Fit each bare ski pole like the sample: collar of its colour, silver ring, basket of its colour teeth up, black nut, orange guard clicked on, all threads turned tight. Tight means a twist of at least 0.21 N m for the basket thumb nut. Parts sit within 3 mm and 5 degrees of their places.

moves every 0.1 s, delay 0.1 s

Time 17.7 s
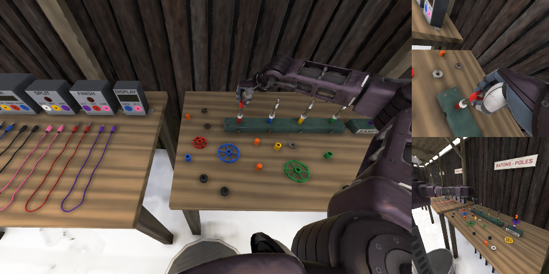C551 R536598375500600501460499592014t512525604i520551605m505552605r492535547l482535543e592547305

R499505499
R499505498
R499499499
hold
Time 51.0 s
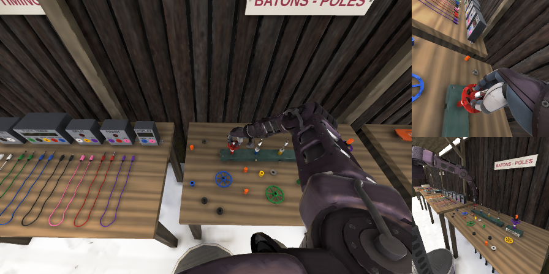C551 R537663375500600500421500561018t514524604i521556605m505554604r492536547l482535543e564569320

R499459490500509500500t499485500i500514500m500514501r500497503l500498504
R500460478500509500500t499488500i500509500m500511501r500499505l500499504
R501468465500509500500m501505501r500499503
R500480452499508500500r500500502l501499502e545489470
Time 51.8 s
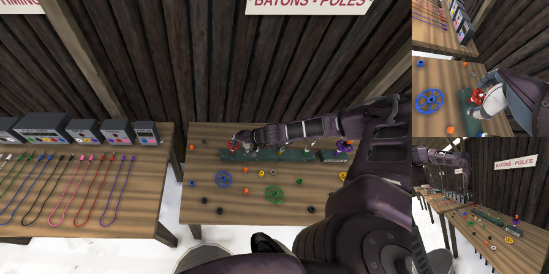C551 R537643350500600500438500579046t513510604i520569605m505568605r492535553l482533549e593554303

R499501475500503500500l500500501e511507484
R498502484e507505489
R498502485499501500500e507507488
R499502484499502501500e507511485
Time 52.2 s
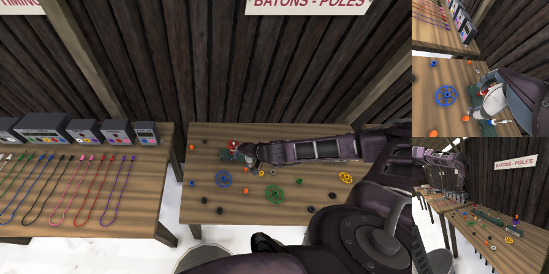C551 R537643337500600501442500582047t513510604i520569605m505569605r492534555l482533550e599559295

R499501483e508512483
R500501483500501500500e508513481
R499501483500501500500e507514480
R499502483e507515478
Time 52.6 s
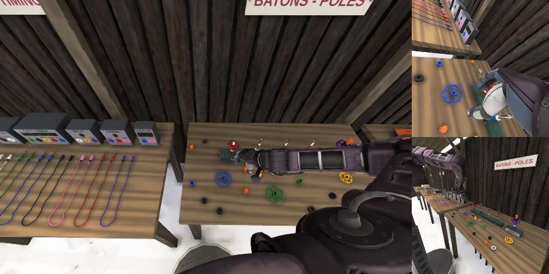C551 R537644330500600500444500583047t513510604i520569605m505569605r492534555l482533550e602563288

R499502483e506516477
R499502483e506516475
R500502483e505515474
R500502482e504515473
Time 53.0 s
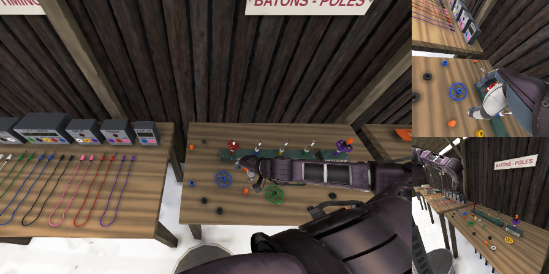C551 R537644323499600500445500583047t513510604i520569605m505569605r492534555l482533550e604570279

R500503478e503518467
R500504472e501522456
R501503472e498521455
R501503477e498515462
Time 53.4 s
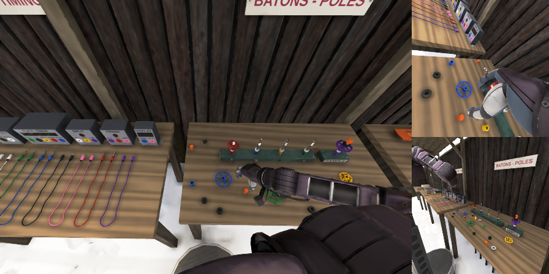C551 R537645316499600500445500583047t513510604i520569605m505569605r492534555l482533550e605577265

R499502486e498509477
hold
hold
R499501501500500499500
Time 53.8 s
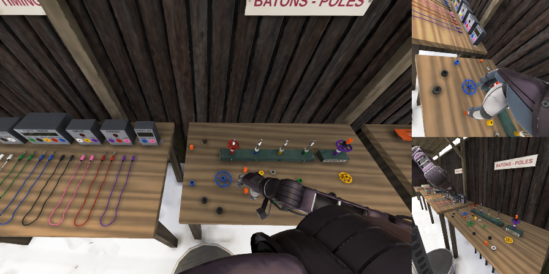C551 R538646308499600500445500583047t513510604i520569605m505569605r492534555l482533550e604582254

hold
B500500502
B501502511
B501504526
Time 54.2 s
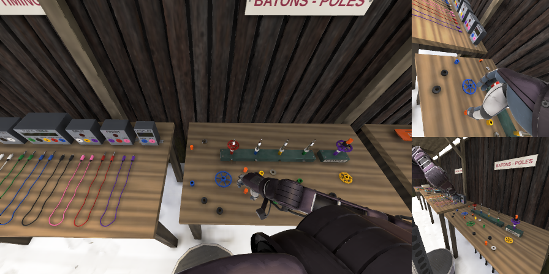C551 R538647308500600500445500583047t513510604i520569605m505569605r492534555l482533550e604582254

B502507544
B503509557
B503510565
B503510568
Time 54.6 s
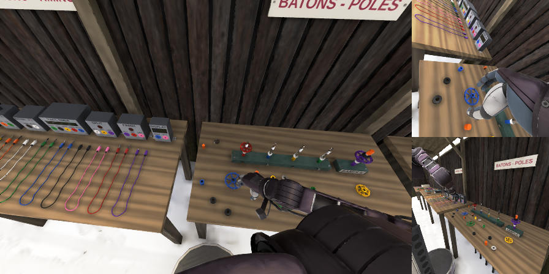C551 R537647308500600500445500583047t513510604i520569605m505569605r492534555l482533550e604582254

B503510566
B503509558
B502507544
B501504527
